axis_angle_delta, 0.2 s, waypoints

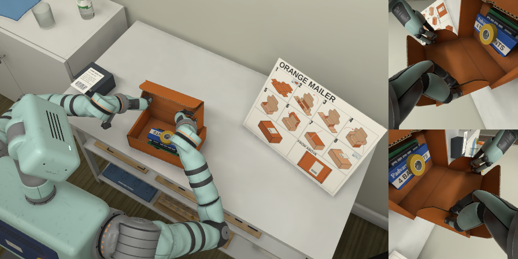R 566 -148 928, 74 -24 -63, 31 95 0, 0, tips 13 33 103, 17 43 105, 3 45 103. L 557 44 928, 72 29 -63, -37 93 -1, 0, tips 12 -29 104, 16 -39 104, 3 -43 104. Base. Camera -95 -485 1989, 49 25 -84, 45 -89 0

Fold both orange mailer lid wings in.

right position: -1.4 -0.2 -1.2; rotation: -0.30 -0.95 0.00 6.8; thumb: 0.0 1.5 -0.6; index: -0.1 -1.3 -0.7; middle: 0.1 -0.1 0.0
left position: -1.4 -0.2 -1.1; rotation: 0.42 -0.90 0.07 6.9; thumb: 0.2 -1.8 -0.7; index: -0.1 1.3 -0.7; middle: 0.0 0.1 0.0
